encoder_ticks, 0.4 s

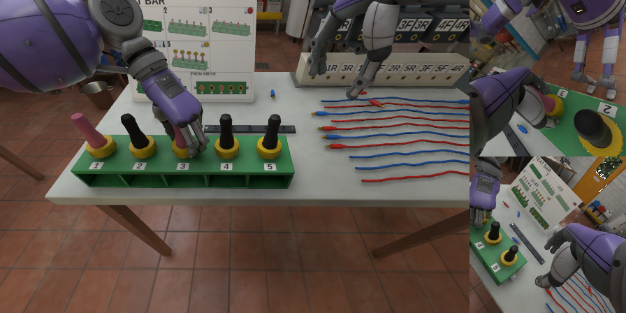R joints 117 50 -42 124 80 -103 44, 465 -151 1036, 0 0 -100, 93 37 0, 59, tips 15 10 124, 24 84 125, 6 84 125, -10 40 66. L joints 127 43 -89 94 128 -84 -77, 466 105 891, 0 0 -100, 60 80 -1, 44, tips 15 -16 124, 24 -75 125, 6 -75 125, -10 -43 56. Torso joints 293. Base. Head 0 50. Camera 198 0 1170, 64 0 -77, 0 -100 0
3377,2617,1565,3462,2963,882,2546,59,15,10,124,24,84,125,6,84,125,-10,40,66,3498,2539,1035,3115,3509,1095,1166,44,15,-16,124,24,-75,125,6,-75,125,-10,-43,56,293,0,0,2048,2048,2618

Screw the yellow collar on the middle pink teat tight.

3376,2618,1566,3462,2963,882,2545,60,15,10,124,24,84,125,6,84,125,-10,41,65,3500,2538,1033,3118,3505,1094,1170,45,15,-14,124,24,-76,125,5,-75,125,-10,-42,56,294,0,0,2048,2048,2618
